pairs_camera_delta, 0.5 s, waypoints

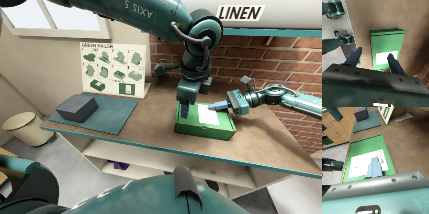R 224 1 477, -88 22 43, 20 -64 74, 0. L 92 -6 359, 10 62 78, 43 -73 52, 74. Base. Head 10 42. Camera 408, 0 -74 -67

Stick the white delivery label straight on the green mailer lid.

R: position x=-7 y=+33 z=-28 rotation rx=-0.4 ry=+0.3 rz=-0.4 grip=+1 | L: position x=-48 y=-14 z=-13 rotation rx=-0.5 ry=+5.3 rz=+5.3 grip=+6
